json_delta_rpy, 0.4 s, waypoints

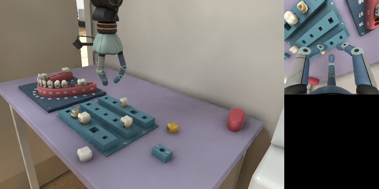R 481 -4 114, 0 1 -100, 91 42 1, 29, tips 0 -23 147, 20 11 147, -20 11 146. Base. Camera 94 -510 335, 68 62 -40, 68 -73 4

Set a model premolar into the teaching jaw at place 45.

{"arm": {"position": {"x": 15.1, "y": -57.8, "z": -30.4}, "rotation": {"roll": -0.7, "pitch": 0.2, "yaw": 12.2}, "thumb": {"thumb_x": 0.0, "thumb_y": -0.1, "thumb_z": 0.0}, "index": {"index_x": 0.0, "index_y": 0.1, "index_z": 0.0}, "middle": {"middle_x": -0.1, "middle_y": -0.5, "middle_z": 0.0}}, "base": {"forward": -0.1, "left": -0.1, "turn_left": 0.0}}
